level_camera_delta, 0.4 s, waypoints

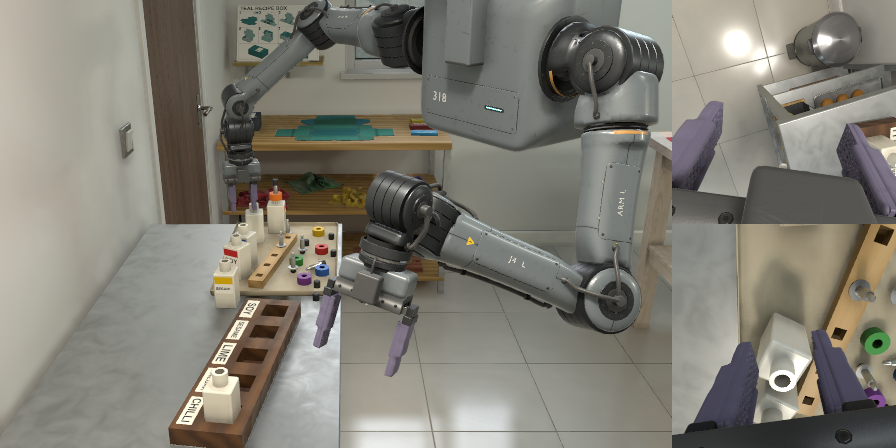R -254 635 1770, 1 100 0, 97 -1 25, 44. L 23 498 809, -27 94 -20, -89 -17 42, 94. Camera 1640, 0 36 93, 100 1 0

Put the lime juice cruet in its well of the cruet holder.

R511511618500500500500 L500500500
